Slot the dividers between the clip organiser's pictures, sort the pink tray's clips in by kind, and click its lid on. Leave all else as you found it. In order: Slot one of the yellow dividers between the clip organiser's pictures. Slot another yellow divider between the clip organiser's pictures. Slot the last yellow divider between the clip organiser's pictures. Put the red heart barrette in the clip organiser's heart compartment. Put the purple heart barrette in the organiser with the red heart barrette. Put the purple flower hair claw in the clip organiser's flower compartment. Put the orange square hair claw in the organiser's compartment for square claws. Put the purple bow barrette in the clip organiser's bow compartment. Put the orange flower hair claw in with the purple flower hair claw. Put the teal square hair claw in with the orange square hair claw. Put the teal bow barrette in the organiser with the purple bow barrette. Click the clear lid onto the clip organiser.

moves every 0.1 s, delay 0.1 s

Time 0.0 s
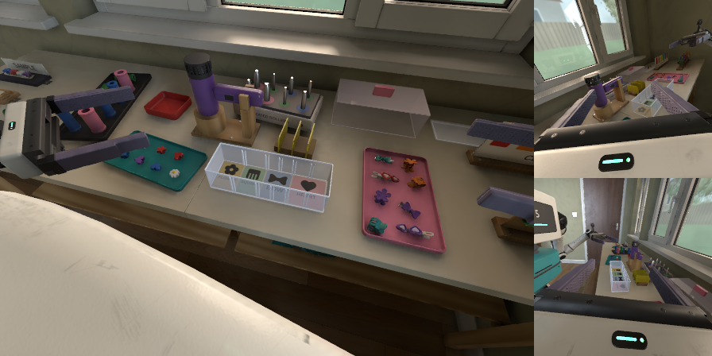C551 R567553301410507542543503590128e604589214 L442561335588507548547506412128e398597241 E525552

hold
B496500505
B487500519
B474499537
R498499499 L498500499 B463498551
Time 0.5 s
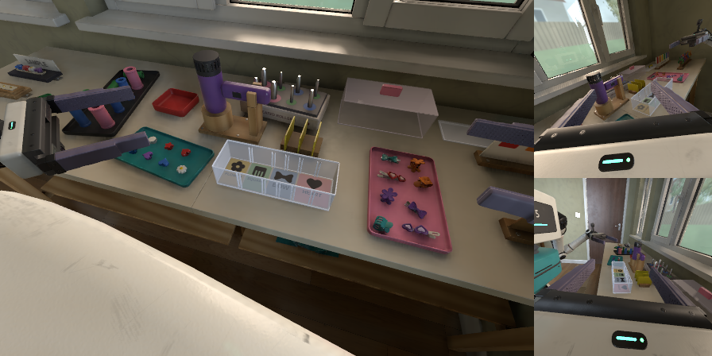C551 R567553301410507542543503590128e605589213 L442561335588507548547506412128e399597243 E525552

L498499498 B457498559
R499500500 B456498562
R500500501 L500500500 B460498558
B467498547
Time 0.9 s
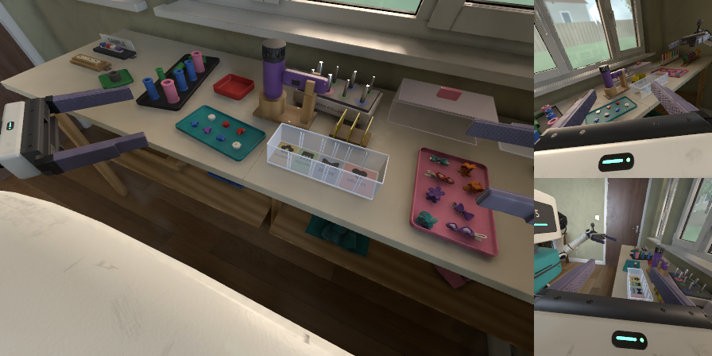C551 R567553301410507542543503590128e605589214 L442561335588507548547506412128e400597245 E525552

B478499532
B491500514
R502501500 L502501502
hold
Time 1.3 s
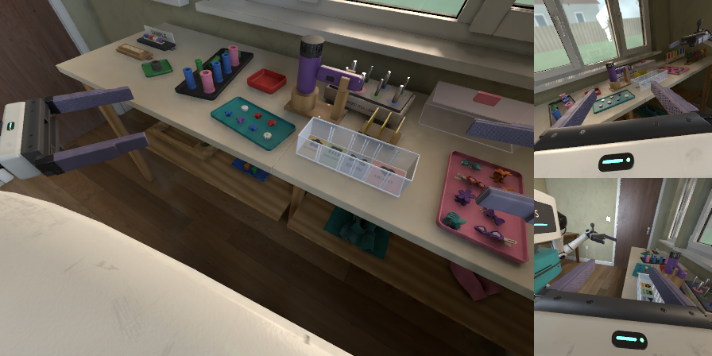C551 R567553301410507542543503590128e604589214 L442561335588507548547506412128e398597241 E525552

hold
hold
hold
R500486500
R500471500
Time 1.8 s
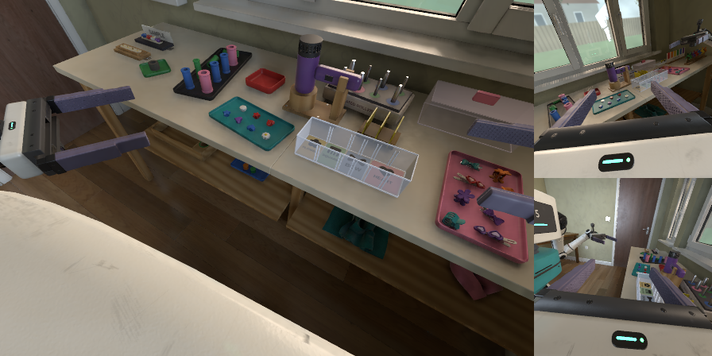C551 R567553301410507542543503590128e604589214 L442561335588507548547506412128e398597241 E525552

R500462500
R500458501
R500456503499502500500
R500457507498504500460
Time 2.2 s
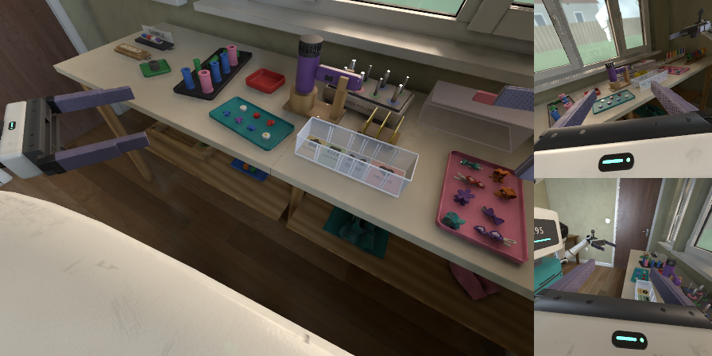C551 R567538301410507542543503590128e609582219 L442561335588507548547506412128e398597241 E525552

R500460513497507499460
R500463519496511499460
R500472524494514499500
R500483527493516498500e507481509
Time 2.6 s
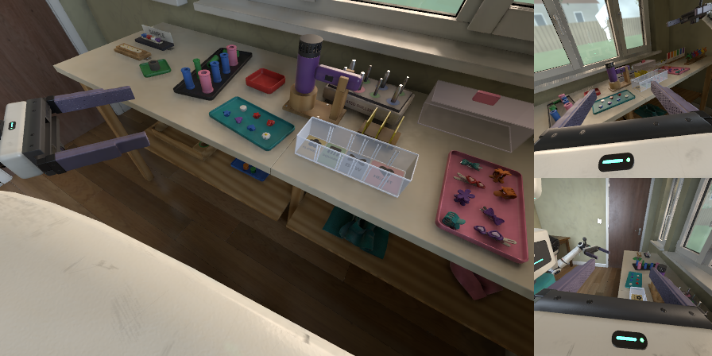C551 R567518308416512553554508584123e616568227 L442561335588507548547506412128e398597241 E525552

R500494529493517498460
R500500529493517498460
R501505529493517498460
R502508528493517498466
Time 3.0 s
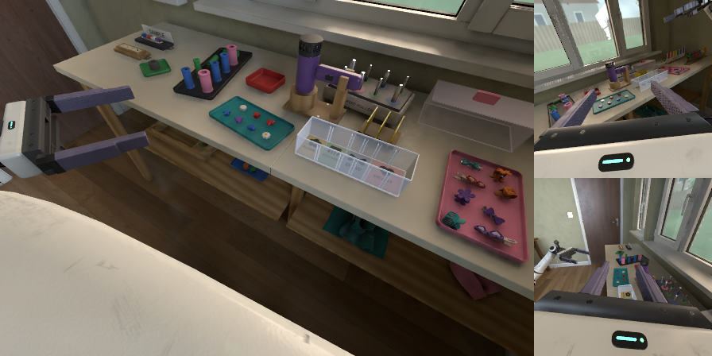C551 R567516319430521568571514569052e618563229 L442561335588507548547506412128e398597241 E525552

R502509528493517498500
R501509527493517498500
R501509527492517498500
R502509527492517498500
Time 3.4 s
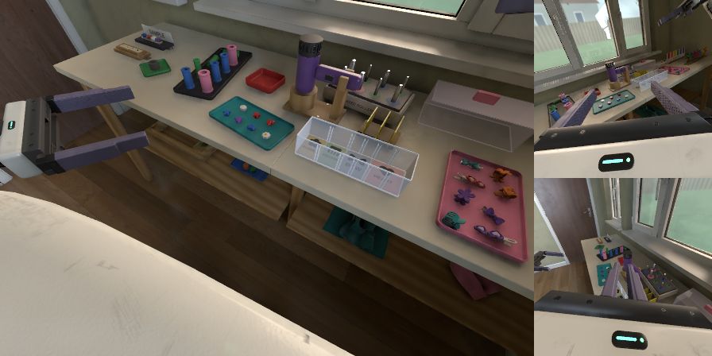C551 R567519331450531581587518547018e618557233 L442561335588507548547506412128e398597241 E525552

R502509527492517498500
R502509526492517497500
R502509526492517497500
R501509525493516498500
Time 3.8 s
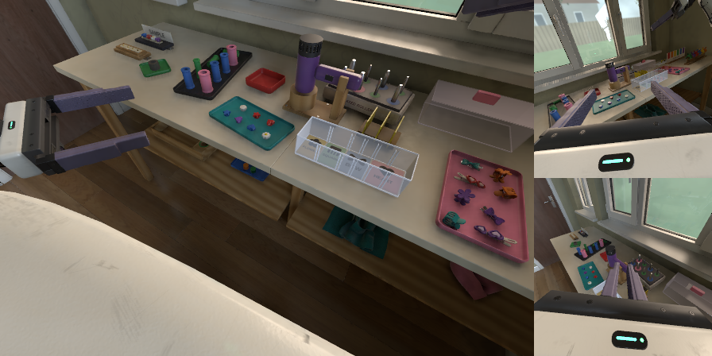C551 R568523343473543586596518521018e615549242 L442561335588507548547506412128e398597241 E525552

R502509525493516498500
R502509525492517498500
R501509524492517497500
R501509524493517497500
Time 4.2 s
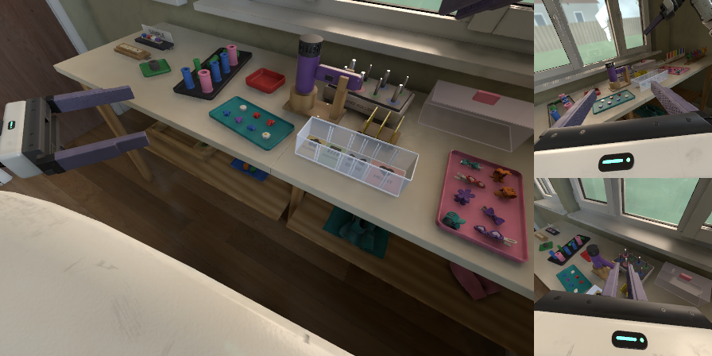C551 R569528356499555584598516491018e604539257 L442561335588507548547506412128e398597241 E525552

R501511523493517498500
R501515523492516498500
R501523523492516498500
R501532523493516498500
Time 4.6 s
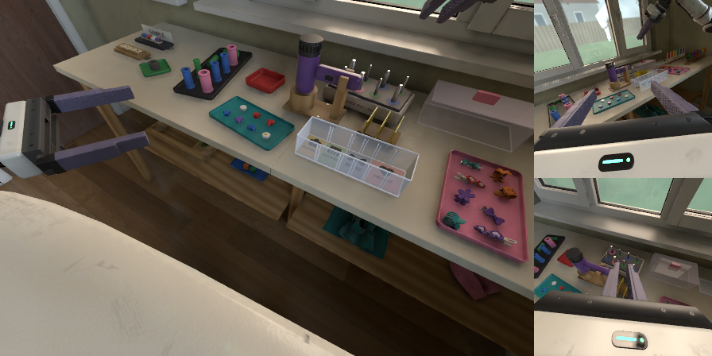C551 R569534366521564574593509465018e590532267 L442561335588507548547506412128e398597241 E525552

R500542520494515497500e470499515
R500549516495512498500e476503512
R501552512496509499500e484506507
R501554509497506499500e490512504
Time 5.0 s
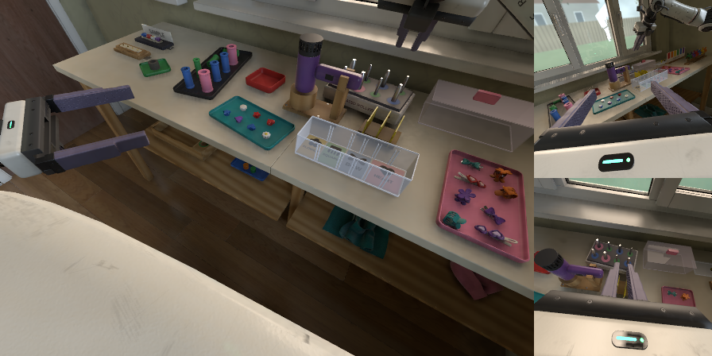C551 R570550374537569562585503447018e581532272 L442561335588507548547506412128e398597241 E525552

R499554506498503500500e494520502
R499551503499502500500e498521500
R500539501e501514499
R500528500e502510499
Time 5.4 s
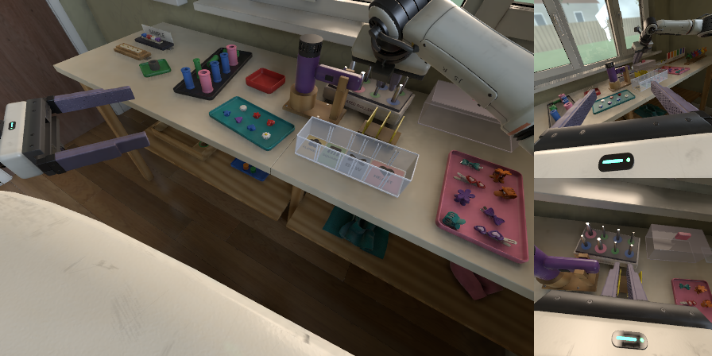C551 R570573376542571557581500441018e578539273 L442561335588507548547506412128e398597241 E525552

R500518500e501506500
R499510500
hold
hold
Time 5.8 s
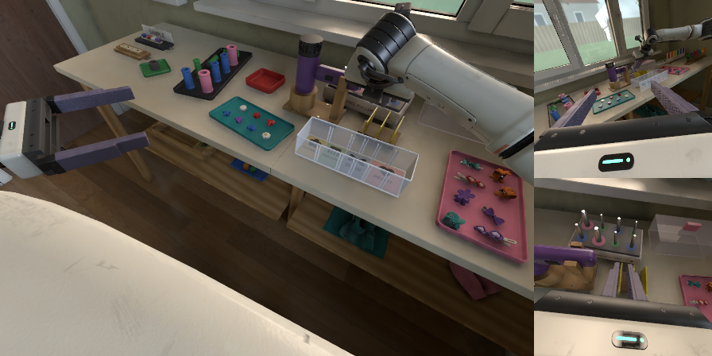C551 R570582377542571557581500441018e578542273 L442561335588507548547506412128e398597241 E525552

hold
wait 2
R501500501
hold
R500500500
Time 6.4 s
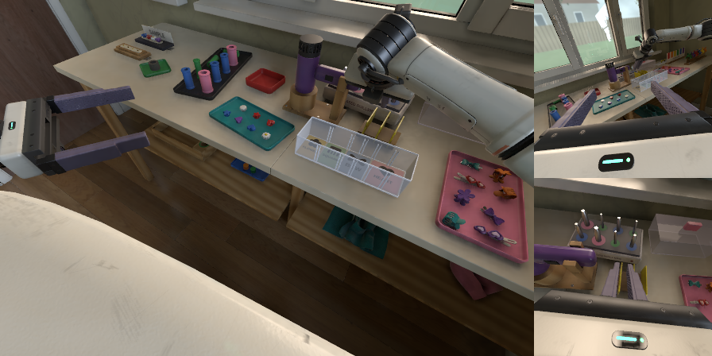C551 R570582377542571557581500441018e578542273 L442561335588507548547506412128e398597241 E525552

hold
hold
R500512500500499500500
R500524501
R500527501500499500500
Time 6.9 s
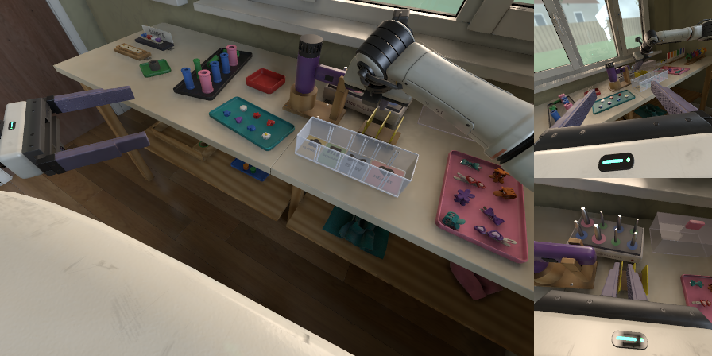C551 R570586377541571558581500442018e579543273 L442561335588507548547506412128e398597241 E525552

R500523501
R500514500
hold
hold
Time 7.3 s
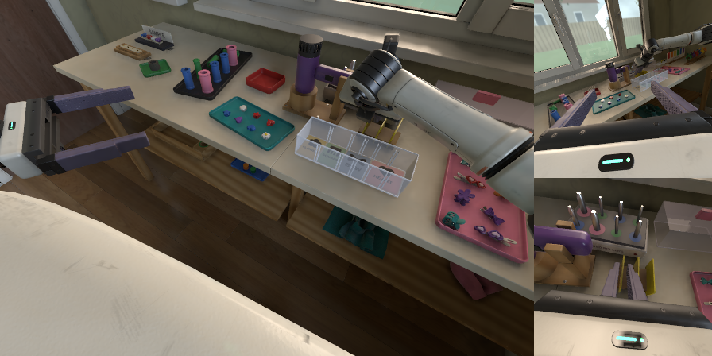C551 R570593377541571558582500442018e578547272 L442561335588507548547506412128e398597241 E525552

R500500499500500500482
hold
hold
hold
hold
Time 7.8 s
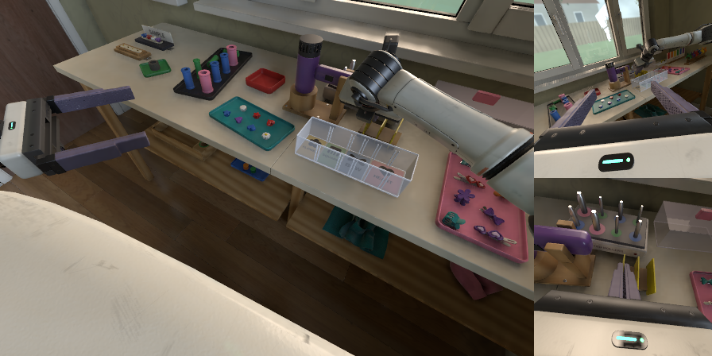C551 R570593377541571558582500442002e578548272 L442561335588507548547506412128e398597241 E525552

hold
hold
hold
R499486499
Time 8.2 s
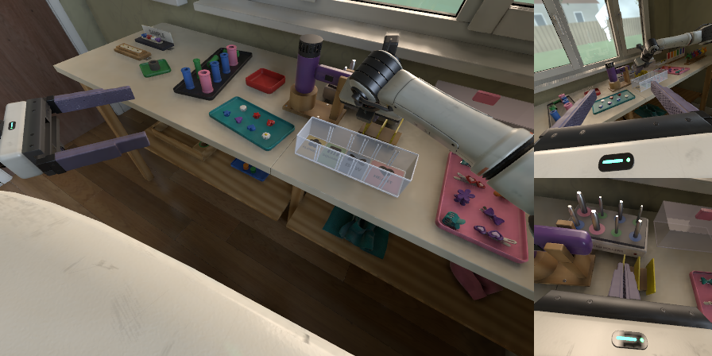C551 R570593377541571558582500442002e578548272 L442561335588507548547506412128e398597241 E525552

R497472497
R493464491
R487464486
R477469482500499500500
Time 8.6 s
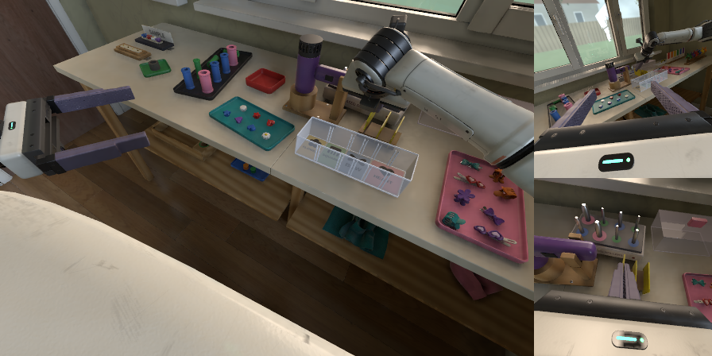C551 R568584375541571558582500443002e580543272 L442561335588507548547506412128e398597241 E525552

R466476479
R458485477499498500500
R454492477499497500500e488493505
R454496477500498500500e485490506
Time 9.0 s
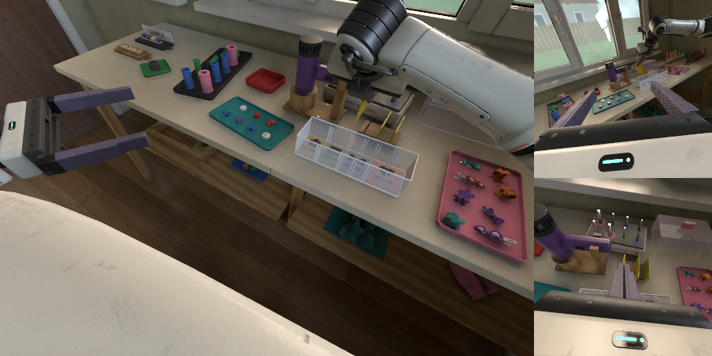C551 R554573366539571559583500444002e579539273 L442561335588507548547506412128e398597241 E525552

R457500478500498500500e485486506
R470508485e489490504
R486514493e495497502
R496512498e499504500
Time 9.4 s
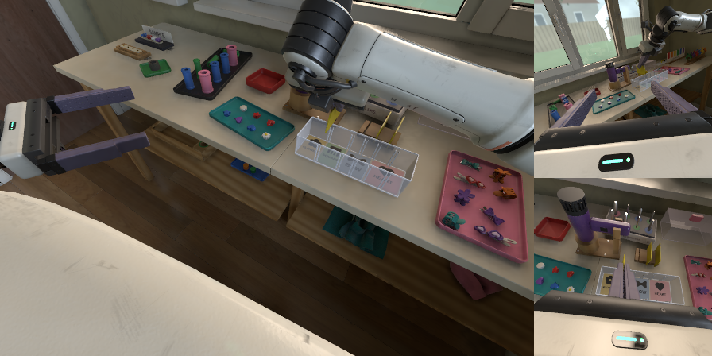C551 R537573357538570560585500447002e574534275 L442561335588507548547506412128e398597241 E525552

R498507500e500503500
R499504500e500500500
Re500500500
hold
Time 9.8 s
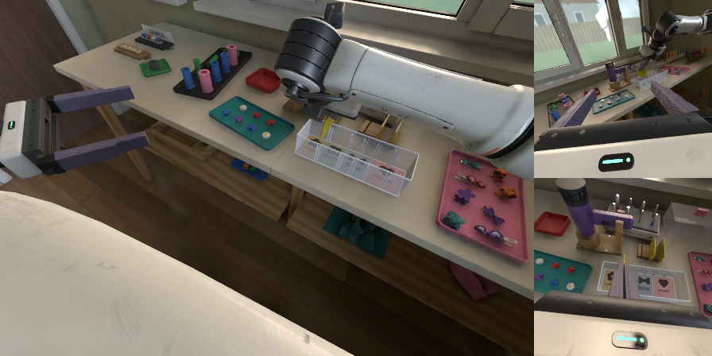C551 R536576357537571560585500447002e573534275 L442560335588507548547506412128e398597241 E525552

R501499500
hold
hold
R500501501
R500504502
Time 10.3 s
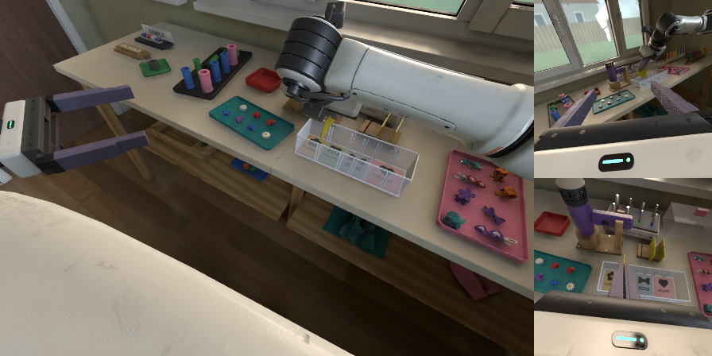C551 R536576357537571560585500447002e573534275 L442560335588507548547506412128e398597241 E525552

R500506502
R500505501
R500505501
R500506500
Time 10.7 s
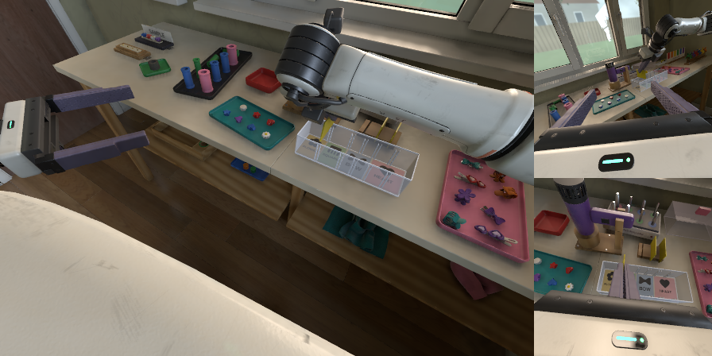C551 R536579357537571560585500447002e573536275 L442560335588507548547506412128e398597241 E525552

R500506500
R500506500
R500506500
R500506500
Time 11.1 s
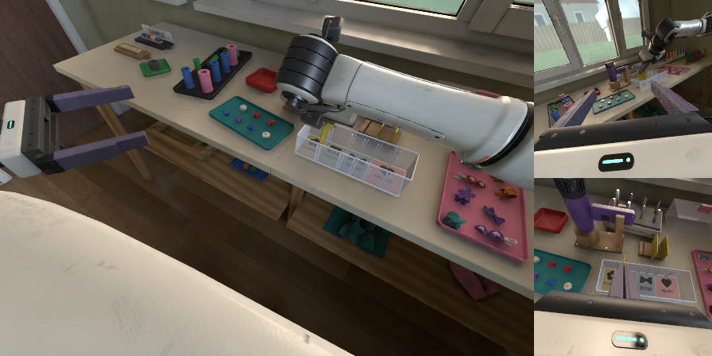C551 R536581357537571560585500447002e573537275 L442560335588507548547506412128e398597241 E525552

R500504500
hold
hold
R500507500
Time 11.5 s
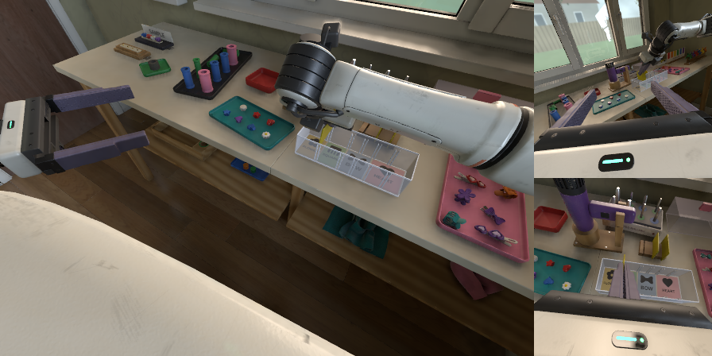C551 R536582357537571560585500447002e573538275 L442560335588507548547506412128e398597241 E525552

R500515500
R500519500
R500519500
R500517500
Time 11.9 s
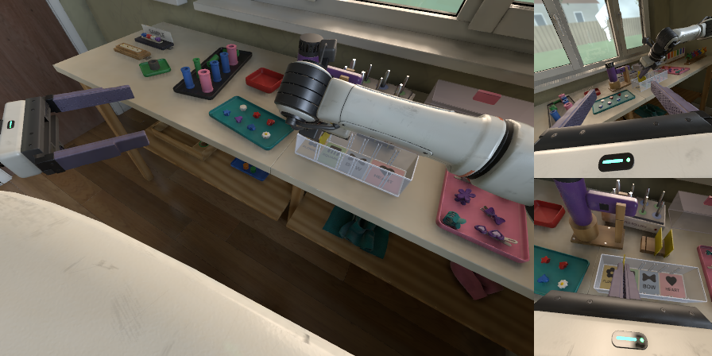C551 R536590357538571560585500447002e573541275 L442560335588507548547506412128e398597241 E525552

R500515500500499500516
R500508500
hold
hold
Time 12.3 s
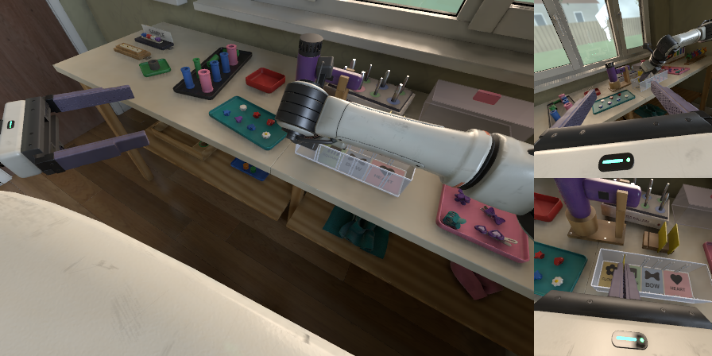C551 R536594357537570561585500448002e573543274 L442560335588507548547506412128e398597241 E525552

hold
hold
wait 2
R500486500
R501472501
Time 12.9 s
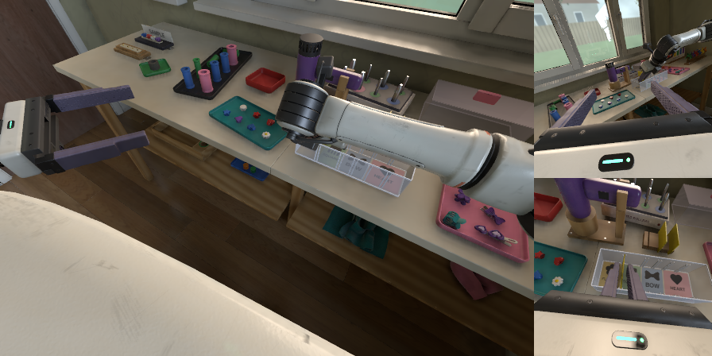C551 R536594357537571560585500448018e573543274 L442560335588507548547506412128e398597241 E525552

R508465503500501500500
R518467506
R533479512500502500500
R546491516500502500500
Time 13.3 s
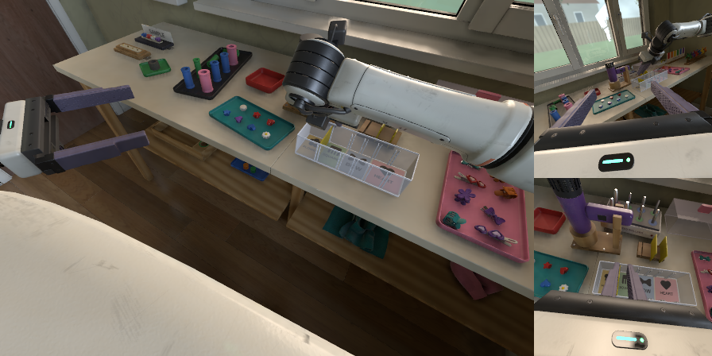C551 R540580359538571560585500447018e575536274 L442560335588507548547506412128e398597241 E525552

R552498518500502500500
R552498518500502500500
R550499518500502500500
R547500517500502500500
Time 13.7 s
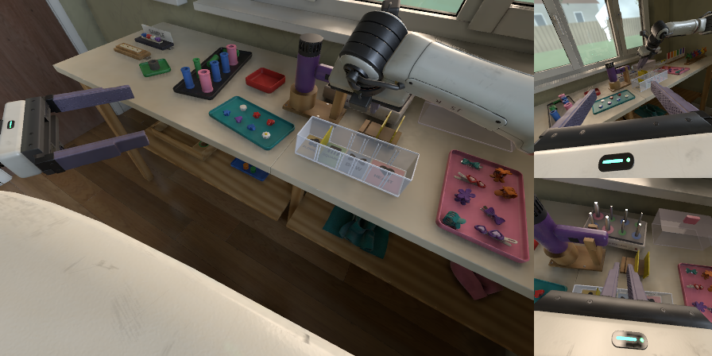C551 R561578366539571559583500444018e584535271 L442560335588507548547506412128e398597241 E525552

R535505512
R520510507
R508510503
R502507501
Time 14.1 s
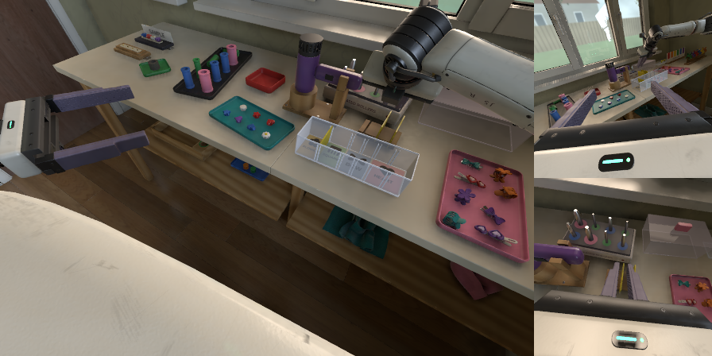C551 R577580372540571558582500443018e588537269 L442560335588507548547506412128e398597241 E525552

hold
hold
hold
R500500500
R498499500
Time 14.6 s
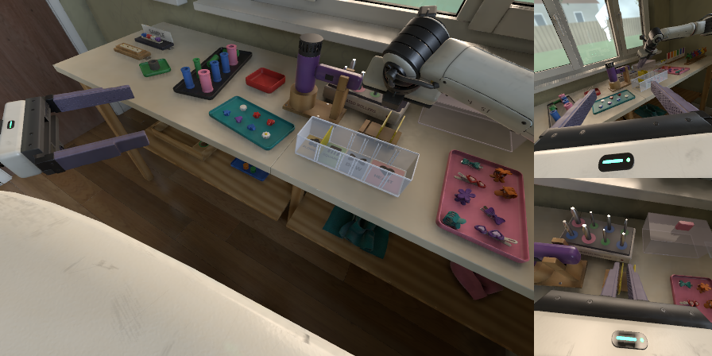C551 R577582372540571558582500443018e588537269 L442560335588507548547506412128e398597241 E525552

R488495502
R477491504
R478495504
R485503502
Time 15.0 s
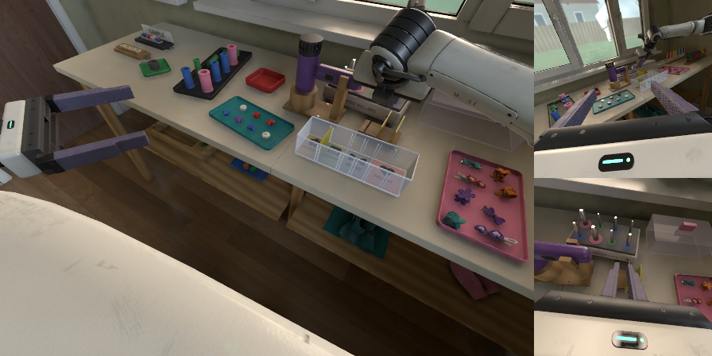C551 R570579373540571558582500443018e585536270 L442560335588507548547506412128e398597241 E525552

R493507501
R497506501
R500503500
R500501500
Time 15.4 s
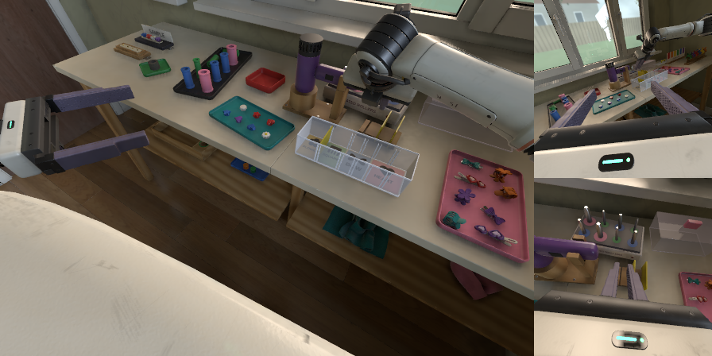C551 R567581374540571558582500443018e582537272 L442560335588507548547506412128e398597241 E525552

hold
hold
R513495497
R525491495
R524495495
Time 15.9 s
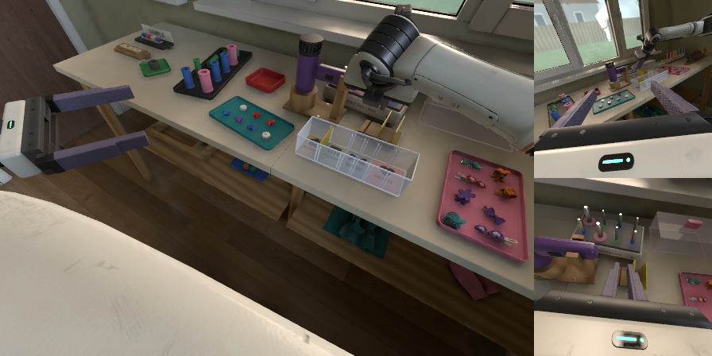C551 R570581373540571558582500443018e583537271 L442560335588507548547506412128e398597241 E525552

R515503497
R508507499
R503506500
R500503500
